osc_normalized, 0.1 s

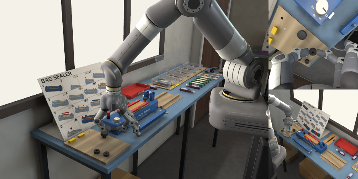R 547 134 59, 0 0 -100, -94 -35 0, 20, tips 0 -24 158, 30 106 171, 0 19 160, -30 107 170. Base. Camera 196 1032 595, 27 -90 -34, -96 -29 3

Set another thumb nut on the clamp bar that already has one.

[0.001, -0.021, 0.036, 0.000, 0.000, -0.014, 0.93, 0.000, 0.000, 0.000, 0.000, -0.017, 0.009, 0.000, -0.007, -0.004, 0.000, -0.017, 0.009, 0.000, 0.000, 0.000]
